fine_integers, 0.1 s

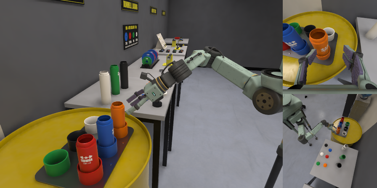R 725 272 119, 69 37 -63, 48 -88 0, 78. Base. Camera 342 812 452, 48 -79 -39, -85 -52 0
72457,27188,11864,-25790,-6556,-12333,7801,0,0,0

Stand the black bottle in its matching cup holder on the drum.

73852,22214,13321,-26255,-5635,-12555,7802,18,-9,1
